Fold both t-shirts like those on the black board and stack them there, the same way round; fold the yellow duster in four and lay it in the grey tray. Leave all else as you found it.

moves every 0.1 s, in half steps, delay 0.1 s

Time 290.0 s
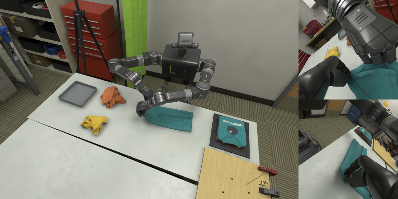C547 R506733472495600501597505476000t514537625i520552626m506551626r487547622l472549609e441702535 L498734441495600501597506475000t513458624i517445626m501448628r487453621l472451609e596693458

hold
hold
hold
L504498500
R504500500
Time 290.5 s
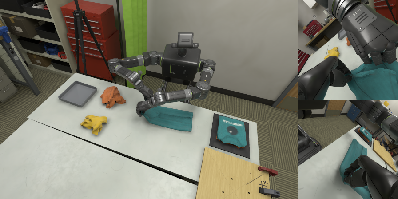C547 R506733472495600501597505476000t514537625i520552626m506551626r487547622l472549609e441702535 L498734441495600502597506475000t513458624i517445626m501448628r487453621l472451609e596693458

L504498500
hold
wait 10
R518480499502500504500 L520480497500500504500
R534462496504500508500 L536462494502500508500
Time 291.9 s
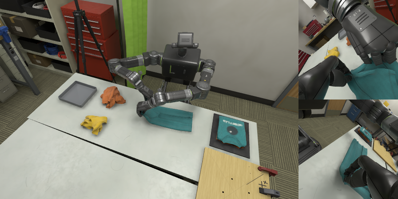C547 R506734472495600501597505476000t514537625i520552626m506551626r487547622l472549609e441702535 L498734441495600502597506475000t513458624i517445626m501448628r487453621l472451609e596693458

R549450490502500510500e523468447 L549450490503500512500
R549450490502500510500 L549450490503500512500
R544450492502500510500 L545450490503500512500
R544452492504500510500 L545452490503500512500e551490490
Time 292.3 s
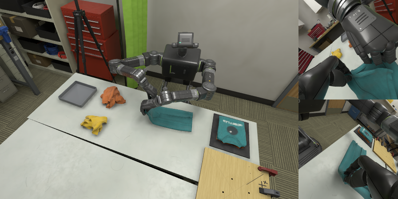C547 R514726470489599502596511476000t514537625i520551626m506551626r487547622l472549609e445697526 L505726439488599503596512475000t513457624i517445626m501448628r487453621l472451609e606691455

R551460490504500510500 L549460490503500512500
R557468489502500510500 L557468489501500512500
R557472489502500510500 L559472489504500510500
R557472489502500510500 L559472489504500510500
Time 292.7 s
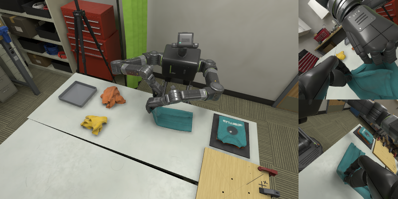C547 R522718468482598505595518476000t514537625i520551626m506551626r487547622l472549609e451691515 L514718437480598505595520476000t513457624i517445626m501448628r487453621l472451609e617690453

R557472489501500512500 L557474489504500510500
R557476489501500512500e552460455 L557476489503500512500
R559486489502500510500 L559484487503500512500
R561494489504502510500 L561494487503500512500
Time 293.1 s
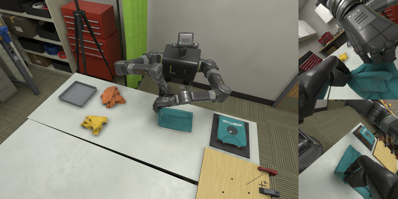C547 R533713466475597506594526477000t514537625i520551626m506551626r487547622l472549609e461685505 L525713434473596507593528477000t513457624i517445626m501448628r487453621l472451609e629692452

R561502489504500510500 L561504489504500510500e556524505
R561502487502500510500 L561504487503500512500e556522507
R559504487502500510500 L561502487501500512500
R559504489502500510500 L559504489501500512500
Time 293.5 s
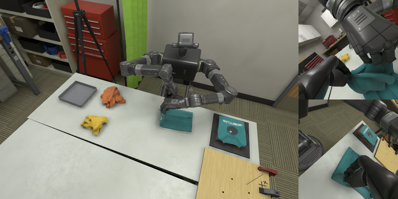C547 R544713463468594508592533477000t514537625i520551626m506551626r487547622l472549609e472680497 L536713431465593509591536477000t513457624i517445626m501448628r487453621l472451609e640697453

R555510491502500510500 L553510491504500510500i503519492
R549516490502500508500 L547518490504500510500
R544520492502500508500 L545520490504500508500
R542522492502500508500 L545520490502500508500
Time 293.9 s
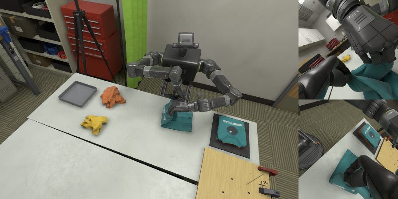C547 R555715460462592510589539478000t514537625i520551626m506551626r487547622l472549609e483678490 L547715429458590511587543478000t513457624i516445626m501448628r487453621l472451609e650703455

R544522492502500508500 L545520490502500510500
R542520492502500508500e553496483 L542522492502500510500e531526516
R544520492502500508500 L542522492504500510500e529524515
R542520492500500508500 L542520492504500510500
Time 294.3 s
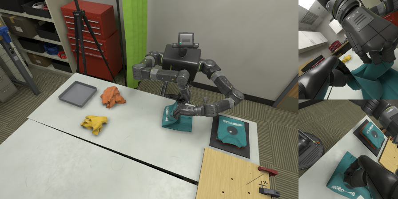C547 R563720458457589512587545478000t514537625i520551626m506551626r487547622l472549609e493678486 L555720426452587512585549479000t513457624i517445626m501448628r487453621l472451609e657709458

R542528494500500508500 L542528492502500510500
R540532492502500510500 L543534490502500508500
R540536492502500510500 L540536492502502508500
R540536492502500508500 L540536492504500510500
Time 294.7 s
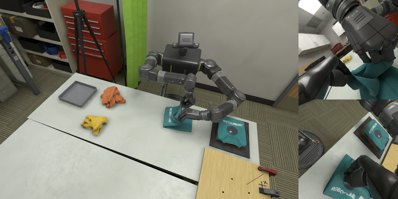C547 R572725456451586512584550479000t514537625i520551626m506551626r487547622l472549609e504679483 L564725424447583513581555480000t513457624i517445626m501448628r487453621l472451609e663714462

R540536494502500508500 L540536492504500510500
R540538494502500508500 L540538492502500510500
R536538494502500508500 L534536494502500510500e513522515
R532536494502500508500 L530538495502500510500
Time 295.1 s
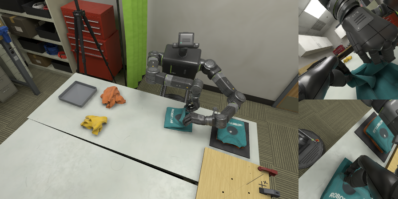C547 R580733454446583514580556480000t514537625i520551626m506551626r487547622l472549609e515682481 L572733422441579515577561481000t513457624i517445626m501447628r487453621l472451609e667720465

R528536495500500508500 L528536495502500508500
R526534497500500508500 L526534495502500508500e495538512
R516522499 L516520497502500506500e494532508
R506506500500500502500 L506510500
